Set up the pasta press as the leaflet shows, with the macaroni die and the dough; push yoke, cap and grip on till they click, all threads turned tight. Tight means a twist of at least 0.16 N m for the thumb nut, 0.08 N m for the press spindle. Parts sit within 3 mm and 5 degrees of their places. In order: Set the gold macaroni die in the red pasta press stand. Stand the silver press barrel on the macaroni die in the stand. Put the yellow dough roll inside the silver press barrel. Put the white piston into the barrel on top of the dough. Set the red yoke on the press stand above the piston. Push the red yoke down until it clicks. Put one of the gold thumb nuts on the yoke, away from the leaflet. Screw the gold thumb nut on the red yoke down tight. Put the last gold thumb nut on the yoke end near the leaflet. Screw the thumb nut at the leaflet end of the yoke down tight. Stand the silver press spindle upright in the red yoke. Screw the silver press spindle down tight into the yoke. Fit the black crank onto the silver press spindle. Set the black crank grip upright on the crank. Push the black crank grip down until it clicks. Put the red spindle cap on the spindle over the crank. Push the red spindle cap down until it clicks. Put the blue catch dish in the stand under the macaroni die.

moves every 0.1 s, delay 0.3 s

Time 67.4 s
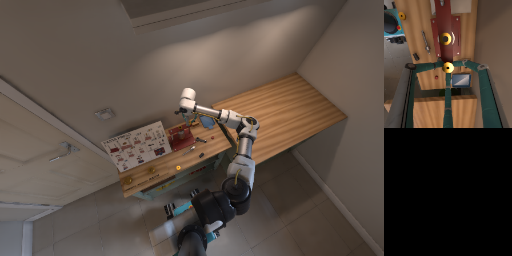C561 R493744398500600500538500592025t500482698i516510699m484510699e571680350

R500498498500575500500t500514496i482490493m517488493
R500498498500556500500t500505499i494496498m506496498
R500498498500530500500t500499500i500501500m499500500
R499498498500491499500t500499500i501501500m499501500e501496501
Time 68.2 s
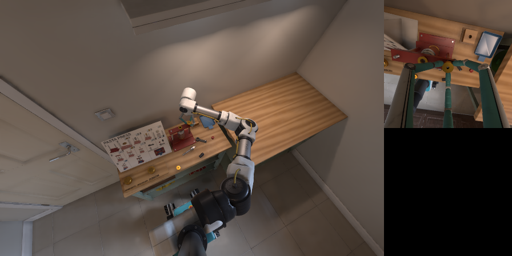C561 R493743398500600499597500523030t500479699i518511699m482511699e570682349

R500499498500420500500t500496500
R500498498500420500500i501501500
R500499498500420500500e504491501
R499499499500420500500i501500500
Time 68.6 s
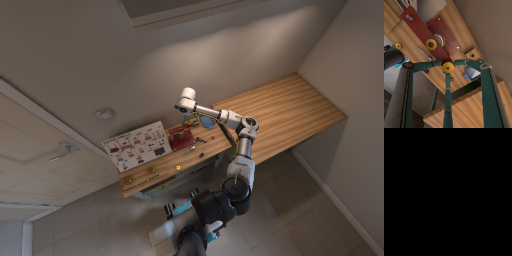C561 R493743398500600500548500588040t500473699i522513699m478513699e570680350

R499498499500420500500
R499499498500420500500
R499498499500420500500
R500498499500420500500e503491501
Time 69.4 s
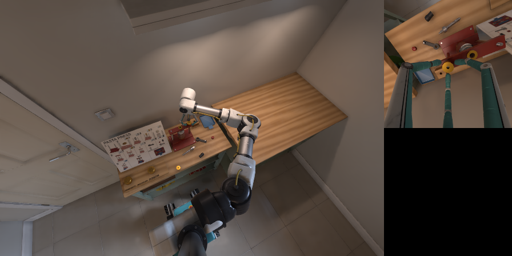C561 R493743398500600500404500528041t500473699i523513699m477513699e572675351

R499498499500420500500e501494501
R499498499500420500500
R500498499500420500500
R500499498500420500500
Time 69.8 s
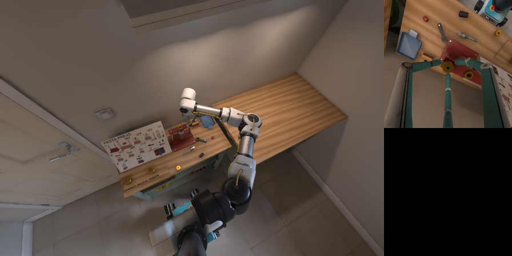C561 R492743397500600500418500443041t500473699i523513699m477513699e572673351

R500499498500420500500e501493501
R499499498501420500500
R499498499501424500500t500502500i498499500m501499500
R500499498500442500500t500507500i493496500m506496500
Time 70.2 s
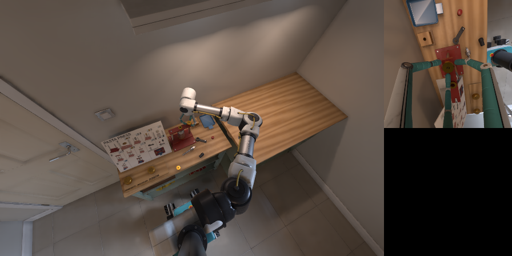C561 R493743397500600500492500400041t500473699i523513699m477513699e572672351

R500499499500464500500t500511500i490495500m509494500
R500499499500482500500t500501500i499500500m501500500
Rt500504499i494496498m507496498
Rt500510496i487491494m515492494
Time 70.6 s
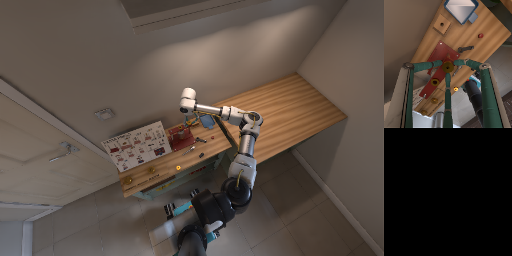C561 R493743398500600500558500419029t500479699i517510699m481510699e572670352

Ri487492495m514492495
Rt500511496i486492494m516492494
Rt500511496i485491494m517491494
R499498498500513500500
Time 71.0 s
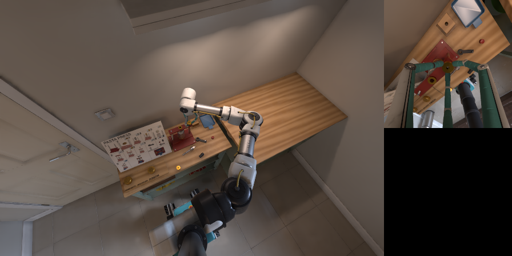C561 R493744398500600500563500423026t500481698i516510698m482509699e572670352

R499498498500537500500t500511497
R499498499500559500500m517492494e501502499
R500498499500572500500
R500498499501577500500
R500498498500579500500i483492494m515490494
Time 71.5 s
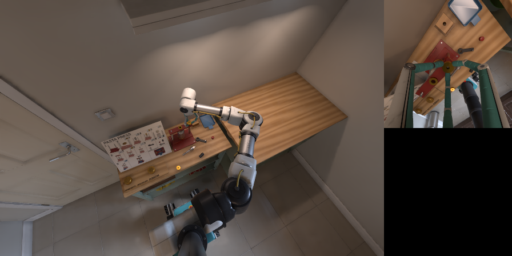C561 R493744397500600500545500411026t500481698i517509698m483509699e572671351

R500498498500580500500e501504499
R500498498500580500500
R500498498500580499500
R499498498500580499500
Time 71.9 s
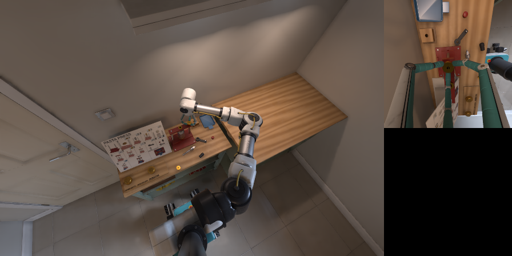C561 R493744398499600500463500407026t500481698i517509698m483510699e573673351

R499498499500580500500
R500498499500580500500e499505499
R500498498500580500500
R500498498500580500500
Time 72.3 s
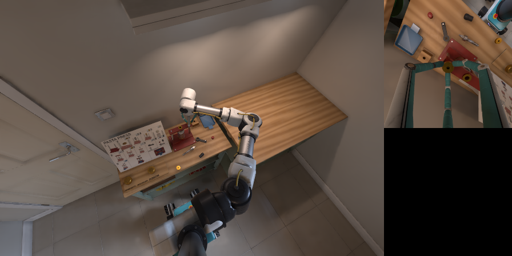C561 R493744397500600500404500470026t500481698i516509698m483509699e572674351

R499498498500580500500
R499498498500580500500e499506499
R499498499500581500500
R499498499500581500500
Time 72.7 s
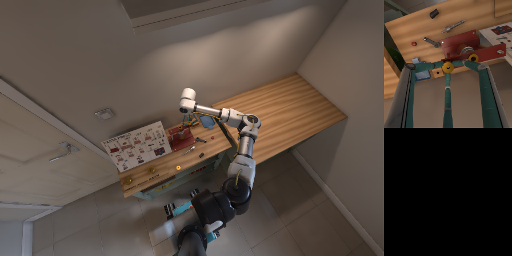C561 R493744397500600500417500555026t500481698i517509698m483509698e572677350

R499498499500580500500i482493494m516491494
R499498499500580499500e498506499
R499498499500580499500
R499498499500580500500
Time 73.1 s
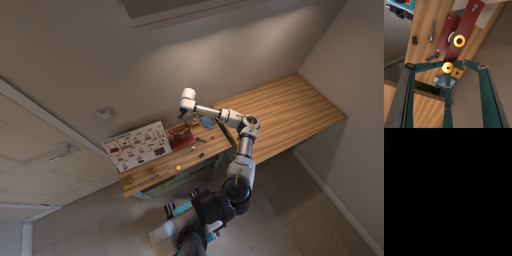C561 R493744398500600500491500600026t500481698i516509698m483509698e571679350

R500498498501580500500t500512497i482492494m518491494
R500498498501580500500t500514495i480490492m521490492e500507498
R500498499500568500500t500507498i489495497m510495497
R500498499500548500500t500499500i499500500m499500500
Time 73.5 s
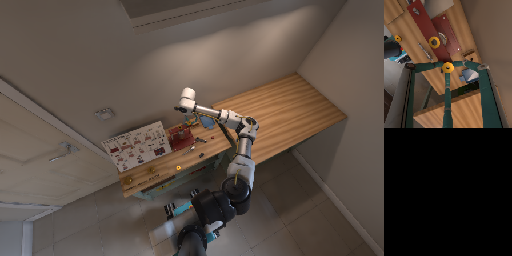C561 R493744398500600499572501570026t500481698i516510698m483509699e570681350

R500498499500514500500i501501500
R499498499500475500500t500498500i501501500m499500500
R499498498500446500500t500498500i501501500m498501500
R499498498500429500500t500498500i502501500
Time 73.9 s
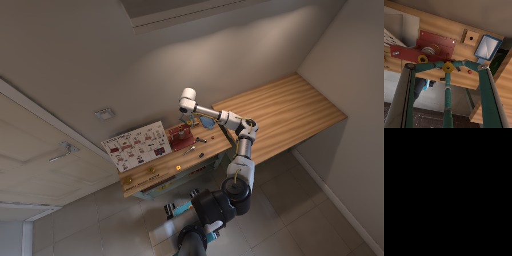C561 R493744398500600499600500508028t500480698i517510699m482510699e570683349

R500499498500423500500t500498500i503501500m498502500e503490502
R500499498500421500500i503501500m498501500
R500498499500420500500t500498500i503501500m498502500
R500499498500420500500t500497500i502501500
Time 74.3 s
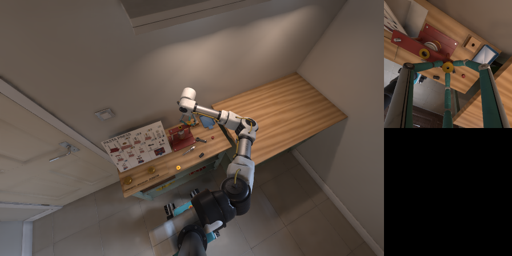C561 R492744397500600499581501559033t500477699i519511699m479511699e570681350

R499499498500420500500t500497501
R499499499500420500500i501501501e503491501
R499498499500420500500
R500499499500420500500
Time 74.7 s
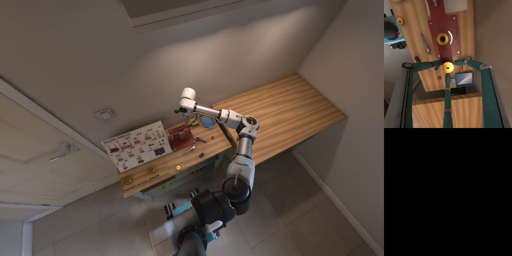C561 R493744397500600500505500600039t500474699i522513699m477513699e571679350

R500498499500420500500
R500499498500420500500
R499498498500420500500e502493501
R499499498500420500500
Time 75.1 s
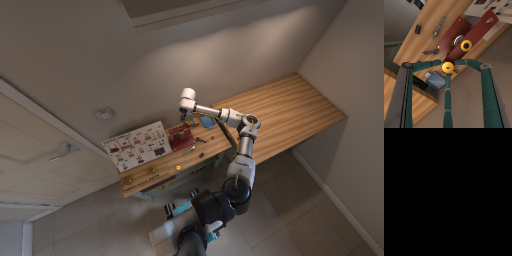C561 R493744398500600500426500567041t500473699i523514700m477513699e571676351

R500498498500420500500
R500499499500420500500
R500499499500420500500e503493500
R500499499500420500500
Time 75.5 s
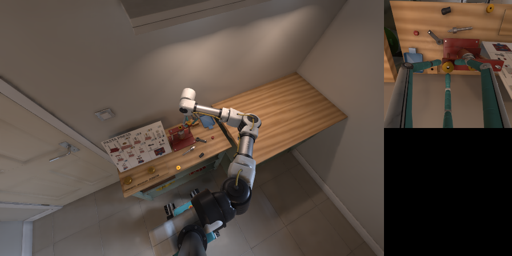C561 R493744398500600500401500484041t500473699i523514700m477513699e572674351

R499498499500421500500
R499499498500421500500
R499498498500420500500
R499498498500420500500e503493500
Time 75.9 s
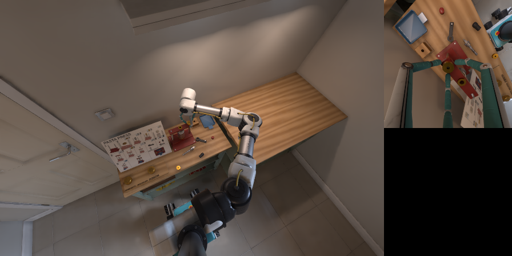C561 R493744398500600500450500413041t500473699i523514700m477513699e572672351

R500498498500432500500t500506500i495497500m504498501
R500498499500453500500t500511500i490494500m509495501
R500499499500473500500t500511500i490494500m510495500
Rt500504499i494496498m506497498
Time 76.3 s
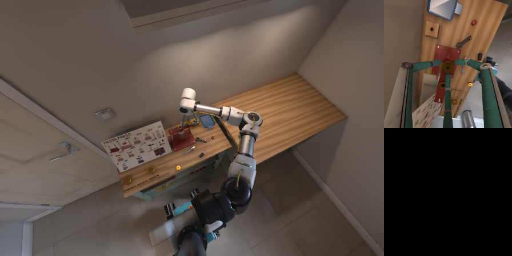C561 R493744397500600500535500406040t500473699i523513700m477513699e572670352

Rt500511495i486491493m515492493
Rt500513494i484490492m518490492
Rm517491493
Ri485492494
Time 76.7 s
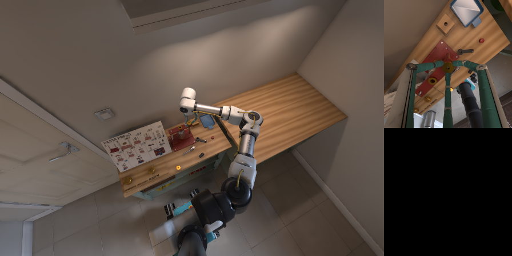C561 R493744398500600500563500422027t500480700i516510700m482510700e572670352

hold
hold
R499497497
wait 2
R499497497500525500500t500516495i480490492m520489492
R499497497501549500500t500518494i478489491m522487491
R499497497501568500500i476489490m523485490
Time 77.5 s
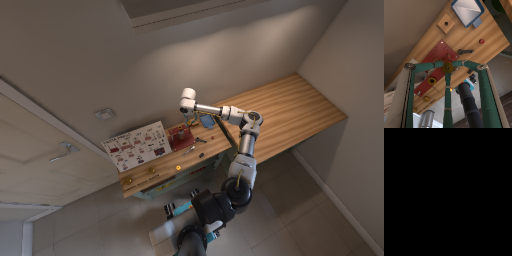C561 R493744397500600500563500422025t500481698i516509699m483509699e572670351

R499497498501576500500t500518494i475490490m522485490e501504499
R499497498500579500500
R499497498500580500500
R499497498500580500500
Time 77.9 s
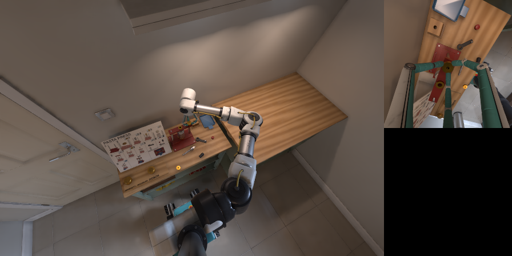C561 R493744397500600500506500400025t500481698i516507699m484510699e572671351

R499497498500580500500
R499497498501580500500e500504499
R499497498501580500500i475491490m522484490
R499497498500580500500t500512497i482496494m514489494
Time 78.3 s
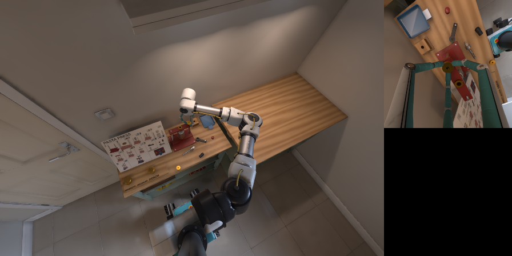C561 R492744397500600500426500432025t500481698i516508699m484510699e572673351

R499497499500580500500
R499497499500580500500i483495494e499505499
R499497499500580500500
R500498499500580500500
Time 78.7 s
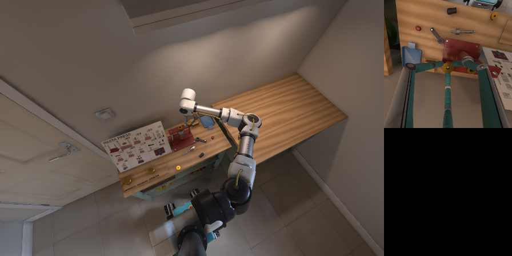C561 R492744397500600500401500514025t500481698i515509699m483509699e572675350

R500498499500581500500
R500498499500581500500e499506499
R500497499500580499500
R500497499500580499500
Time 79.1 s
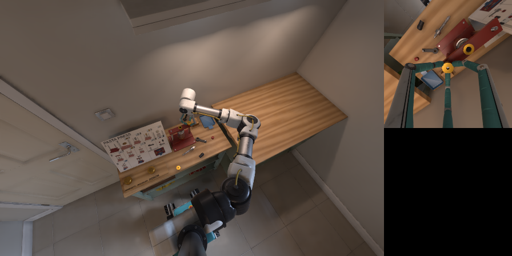C561 R492744397500600500449500586025t500481699i516509699m483510699e571677350

R500498498500580500500
R501497498501580500500e501506498
R501497498501580500500t500513496i482493493m517488493
R501497498500580500500
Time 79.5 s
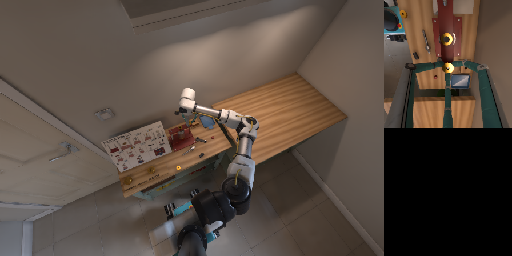C561 R492744397500600499535501594025t500481699i515509699m483510699e571680350

R500498498500577500500t500510497i485494495m514490495
R500497497500558500500t500503499i495498499m505497499
R500497497t500499500i501500500m499500500
R500497497500493500500t500499500i501501500m499501500
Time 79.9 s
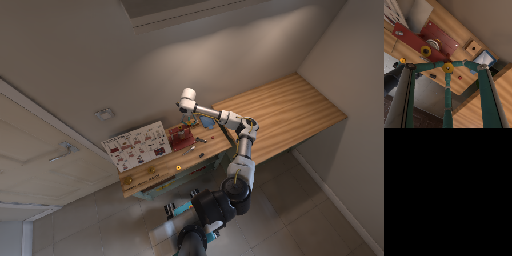C561 R493744397500600500595501533025t500481699i516509699m483510699e571682349

R500498498500459500500t500498500i500502500m498501500e501493502
R500499498500436499500t500498500i501502500m498501500
R499499499500426500500t500496500i504503500m496502500
R499499498500422500500m496502500
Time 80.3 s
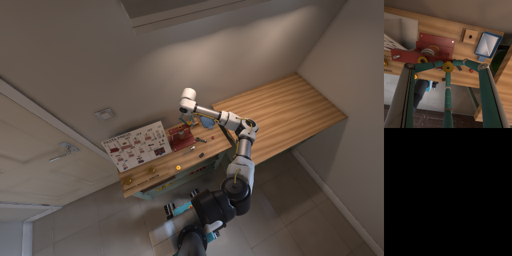C561 R493744397500600500597501523030t500479699i518511699m482511699e570683349

R499499499500421500500t500497500i503502500e503490502
R500499498500420500500
R500498498500420500500i501500500
R499498498500420500500t500499501
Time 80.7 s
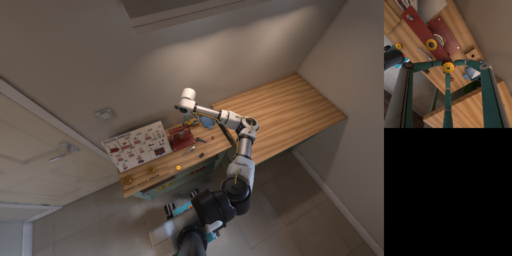C561 R493744397500600500548500588039t500474699i522513699m478513699e571680350

R499498499500420500500
R499499499500420500500e502492501
R500499499500420500500
R500499498500420500500
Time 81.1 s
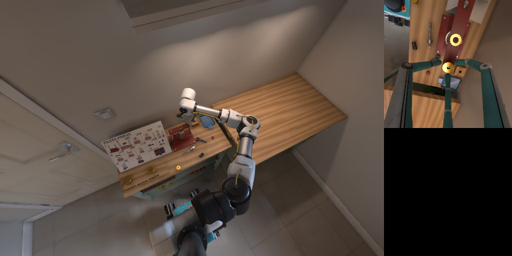C561 R493744397500600500462500592041t500473700i523513700m477513699e571677351

R500499498500420500500
R500498498500420500500
R499498499500420500500e502492501
R499498499500420500500
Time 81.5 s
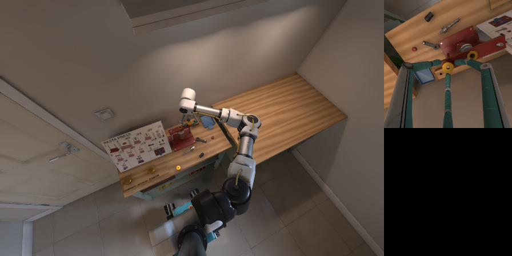C561 R493744397500600500404500529041t500473700i523513700m477513699e572675351

R499498499500420500500
R500499498500420500500
R500499498500420500500
R500499498500420500500e503493500
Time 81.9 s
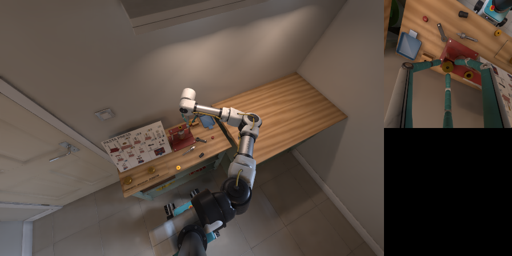C561 R492744397500600500418500443041t500473700i523513700m477513699e572673351

R499499498500420500500
R499498499500420500500
R500498499500424500500t500504500i498499500m502499500
R500499499500442501500t500509500i493496500m507496500
